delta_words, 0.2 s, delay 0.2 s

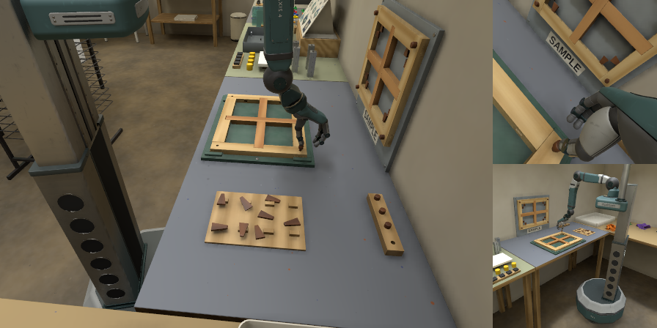R 196 502 757, 0 100 0, 100 0 6, 28, tips 15 25 124, 24 69 126, 6 68 125. Base. Camera 1366, 1 62 79, 100 -1 0

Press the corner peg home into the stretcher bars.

R down 17 close 1t500500500i500500499m500500500
